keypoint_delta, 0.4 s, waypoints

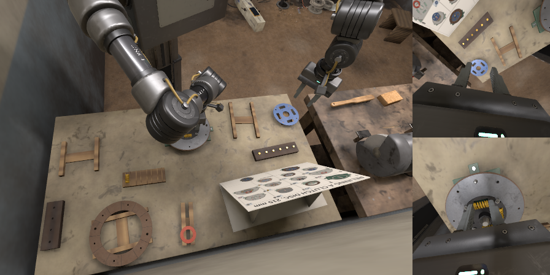R 31 805 478, 0 100 0, 18 0 -98, 33. L 394 569 458, 0 100 0, -77 0 64, 43. Base. Camera 878, 8 89 45, 100 -9 0

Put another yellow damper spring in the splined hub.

R500507501505499467493500531 B500500500
